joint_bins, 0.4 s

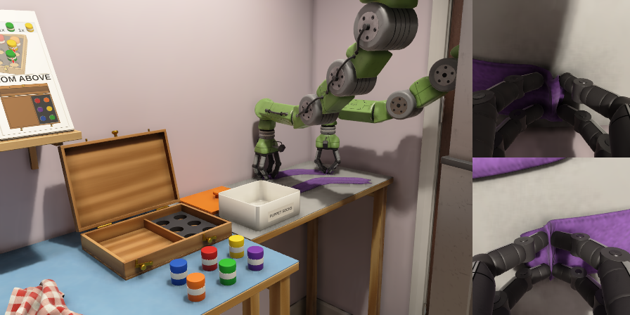R joints -19 38 4 48 144 110 114, 601 -19 13, 0 0 -100, 65 76 0, 0, tips 18 -9 144, 18 7 143, -18 7 144, -18 -8 143. L joints 3 42 0 48 146 106 68, 647 231 16, 4 0 -100, -26 97 -1, 14, tips 19 15 146, 18 -15 146, -18 -16 147, -18 15 147. Torso joints 723. Base. Camera -760 970 473, 89 -39 -24, -41 -91 -3

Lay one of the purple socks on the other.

128 130 128 126 128 127 129 0 128 129 128 128 127 127 128 127 127 128 129 127 127 128 128 128 127 129 129 4 128 123 128 128 132 128 128 132 128 128 123 128 128 128 128 128
